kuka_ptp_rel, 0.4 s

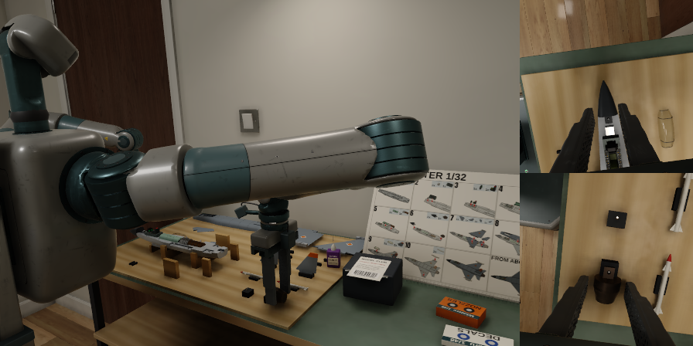R joints 107 64 -124 139 -100 72 -15, 397 -315 838, 0 0 -100, 100 -1 0, 51. L joints 112 55 -116 124 -85 80 -24, 495 306 917, 0 6 -100, 100 1 0, 34. Torso joints 646. Base. Camera -350 -816 1315, 80 57 -20, 57 -82 -6

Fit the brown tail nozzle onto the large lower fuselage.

R: PTP_REL {A1 -0.11, A2 0.00, A3 -0.04, A4 -0.07, A5 -0.05, A6 -0.06, A7 -0.06}
R: GRIP(46.7)
